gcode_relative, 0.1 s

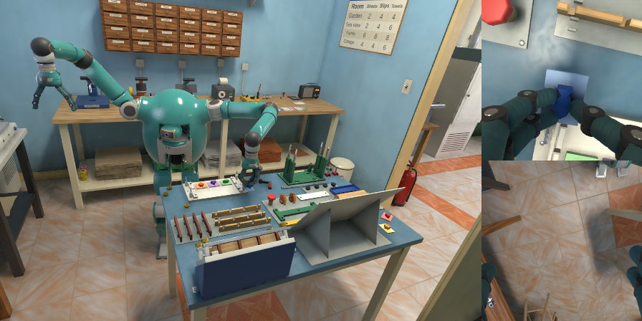R 373 -481 408, 0 0 -100, 0 100 0, 126, tips 0 -75 146, 12 74 147, -12 74 147. L 504 365 94, 1 1 -100, 36 -93 -1, 10, tips 0 15 145, 12 -13 147, -12 -10 146. Base. Camera 1636 63 805, -87 19 -45, 17 98 9

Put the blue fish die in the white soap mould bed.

T2 G91 G1 X-6.6 Y-17.5 Z1.8 A-0.2 B0.0 C9.6 S0.0
